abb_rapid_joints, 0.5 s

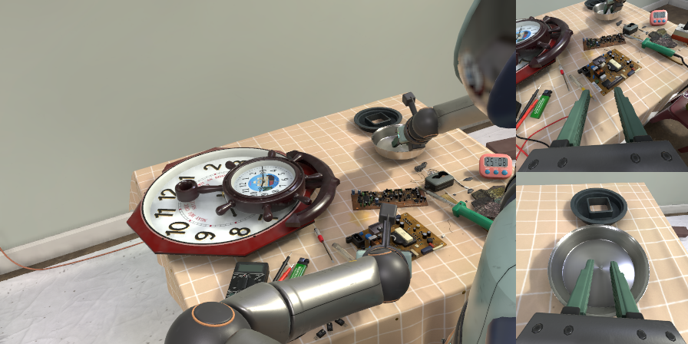R joints 90 94 -121 80 -147 36 89, 364 -763 549, 39 -66 -65, -86 -51 0, 26. L joints 93 -7 -111 110 26 -40 -100, 284 -246 624, 21 -79 -58, -97 -26 0, 40. Torso joints 24. Camera 115 408 1247, 44 -72 -53, -89 -44 -14
T_ROB_R: MoveAbsJ [90.1,94.5,-121.3,80.4,-146.9,36.3,89.2], vmax, fine, tool0;
T_ROB_R: g_MoveTo 26.5;
T_ROB_L: MoveAbsJ [93.1,-6.7,-110.8,110.3,26.1,-39.6,-99.6], vmax, fine, tool0;
T_ROB_L: g_MoveTo 40.0;
Set_torso [24.4];

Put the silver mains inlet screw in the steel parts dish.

T_ROB_R: MoveAbsJ [95.8,106.7,-108.3,97.4,-141.5,52.3,73.0], vmax, fine, tool0;
T_ROB_L: MoveAbsJ [93.2,-6.8,-110.8,110.3,26.3,-39.5,-99.6], vmax, fine, tool0;
Set_torso [23.4];
